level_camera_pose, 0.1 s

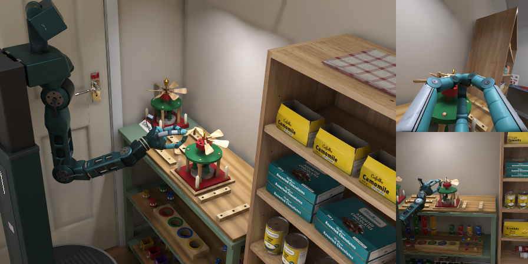R -19 965 1676, 91 -36 -20, -10 28 -95, 0, tips 0 -7 151, 5 3 151, -9 5 151. Base. Camera 1193, 2 50 87, 100 -4 0
R495741669591464480490528405000t500500500i500500500m500500500 B500500500

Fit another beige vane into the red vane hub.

R498741660585460466477529407021t500521487i475485479m526485480
